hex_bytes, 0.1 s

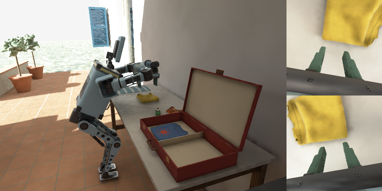R -53 499 1845, 21 98 7, 32 0 -95, 39. L 114 498 1897, 1 100 0, -31 0 95, 40. Base. Camera 1480, -1 31 95, 100 3 0

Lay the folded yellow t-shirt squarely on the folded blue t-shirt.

800800800800800800A46800800800800800800A3A7FB753800
